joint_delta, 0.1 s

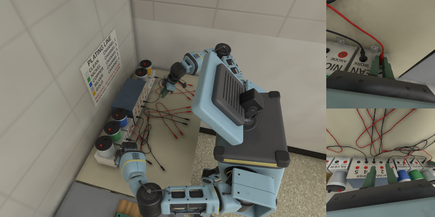R joints 134 66 -112 118 87 -66 33, 492 -299 220, 39 15 -91, -34 94 1, 28. L joints 107 23 -109 79 69 -59 66, 632 134 52, 41 0 -91, -1 100 0, 11. Torso joints 469. Base. Camera 265 535 1109, 17 -62 -77, -96 -27 1

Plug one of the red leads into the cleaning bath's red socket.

R500500500501500500500513 L500502500505499499503513
